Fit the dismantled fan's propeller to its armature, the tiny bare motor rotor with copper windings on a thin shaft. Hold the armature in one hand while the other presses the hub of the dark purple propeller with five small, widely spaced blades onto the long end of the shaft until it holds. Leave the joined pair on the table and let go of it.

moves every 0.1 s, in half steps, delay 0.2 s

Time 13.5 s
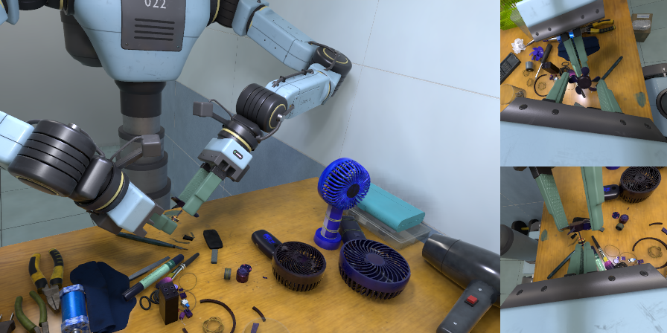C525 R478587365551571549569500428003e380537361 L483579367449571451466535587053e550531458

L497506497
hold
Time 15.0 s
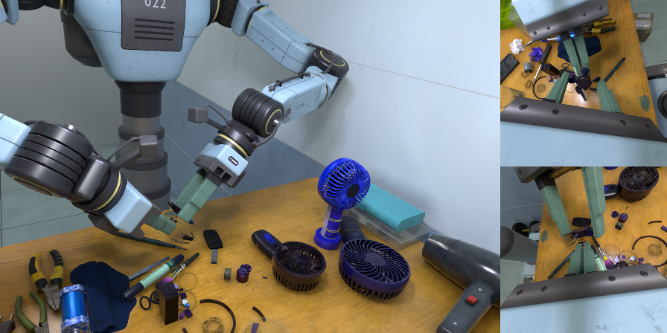C525 R478587364552570549568501427003e379537361 L481581365449571451466535587053e548532456

R517482516
R515484516504496493500 L489512495
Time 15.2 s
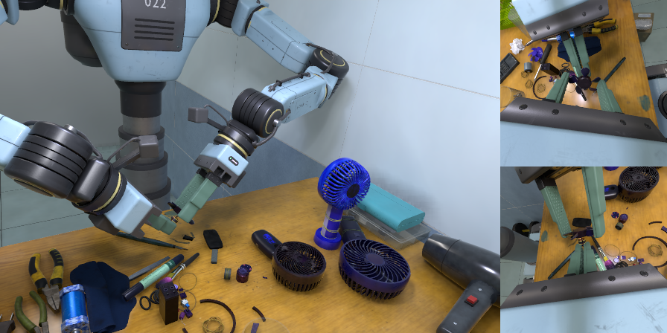C525 R478587364552570549568501427003e379537361 L482581365449571451466535587053e548532456

R511486513503496495500 L490508498
R510490511501498496500 L494506501
R507494506500498498500 L496504501
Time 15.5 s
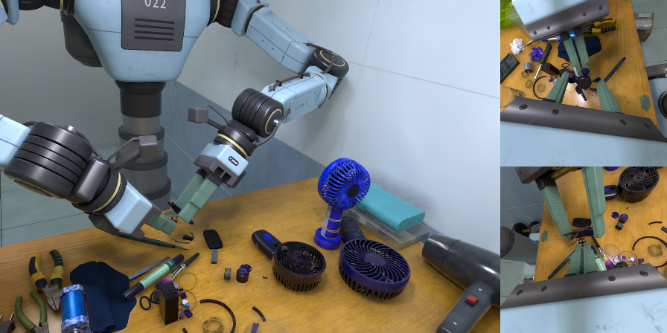C525 R478587364552570549568501427003e379537361 L482581365449571451466535587053e548532456

R503498503500498498500 L497500503
R500500500500498500500 L499500504
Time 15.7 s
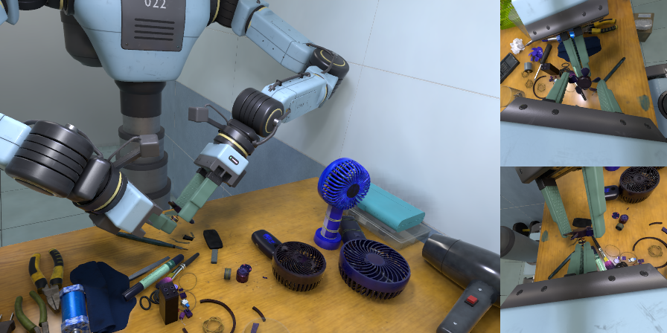C525 R478586365552570549569501427003e379537361 L482581366449571451466535587053e548532456

R499502498 L499498504
R499502496498500500500
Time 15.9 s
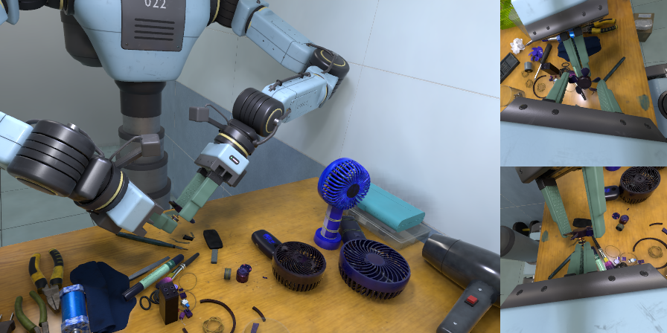C525 R478586365551570549569500428003e380537361 L482581366449571451466536587053e548532456

hold
hold
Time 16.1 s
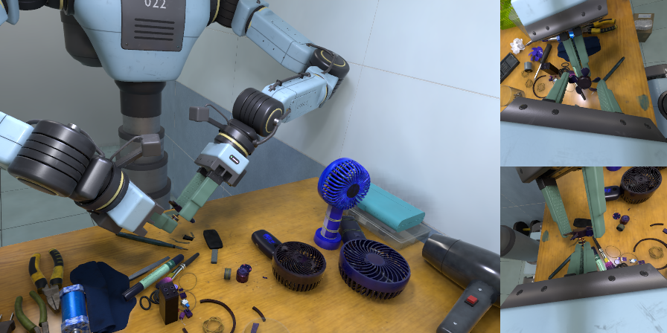C525 R478586365551570550570501428003e380537361 L482581366449571451465536587053e548532457

R500500500500500500500
hold
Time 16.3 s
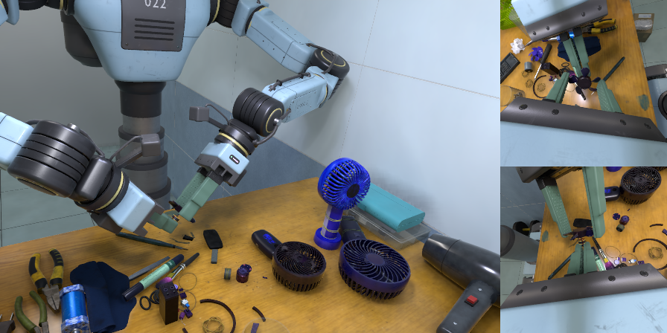C525 R478586365551570550570500428003e380537361 L482581366449571451465536587053e548532457

hold
hold
R500500500500500500500
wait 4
R500500500500500500510
R500500500500500500509
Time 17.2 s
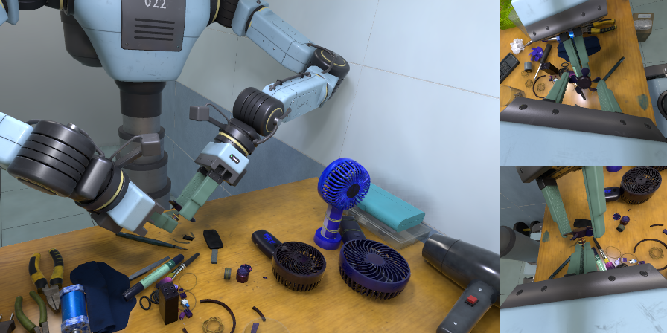C525 R478586365551570550569501428003e380537361 L482581366449571451466536587053e548532457

hold
hold
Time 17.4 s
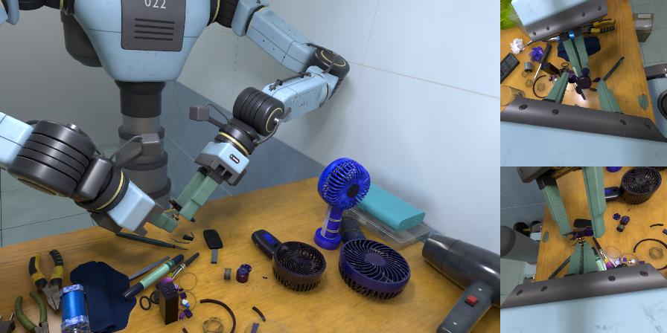C525 R478586365551570550569501428010e380537361 L482581366449571451466536587053e548532457

R495494495498500500500
R485484484498500501500
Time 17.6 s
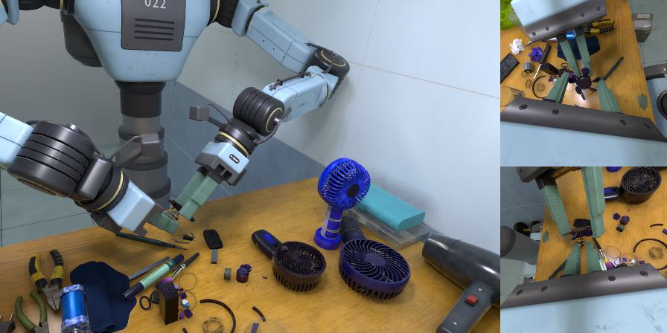C525 R478586365551570550569501428012e380537361 L482581366449571451466535587053e548532457

R474476471494500507528
R465476465486500513500
